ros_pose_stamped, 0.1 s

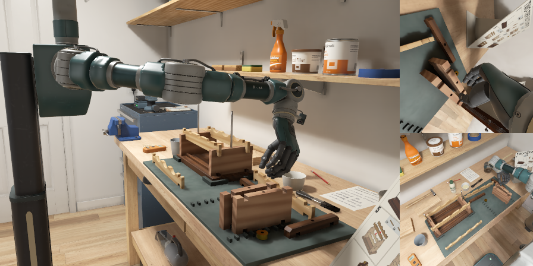R 510 -471 169, -56 22 -80, 7 -95 -32, 28, tips 15 25 124, 21 68 125, 4 68 125, -12 69 121, -28 71 109. Base. Camera -14 -1171 448, 41 89 -21, 91 -41 1
pose: {position: {x: 0.5105, y: -0.4714, z: 0.1694}, orientation: {x: -0.944, y: -0.082, z: 0.285, w: 0.143}}
gripper: {position: 0.0280}
thumb: {thumb_x: 0.0151, thumb_y: 0.0251, thumb_z: 0.1244}
index: {index_x: 0.0210, index_y: 0.0680, index_z: 0.1253}
middle: {middle_x: 0.0039, middle_y: 0.0681, middle_z: 0.1254}
ring: {ring_x: -0.0123, ring_y: 0.0689, ring_z: 0.1214}
little: {little_x: -0.0278, little_y: 0.0709, little_z: 0.1090}
base: {forward: 0.0000, left: 0.0000, turn_left: 0.000}

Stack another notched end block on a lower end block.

pose: {position: {x: 0.5010, y: -0.4838, z: 0.1534}, orientation: {x: -0.945, y: -0.078, z: 0.286, w: 0.141}}
thumb: {thumb_x: 0.0151, thumb_y: 0.0247, thumb_z: 0.1244}
middle: {middle_x: 0.0040, middle_y: 0.0680, middle_z: 0.1254}
little: {little_x: -0.0277, little_y: 0.0711, little_z: 0.1090}
base: {forward: -0.0001, left: 0.0000, turn_left: 0.000}
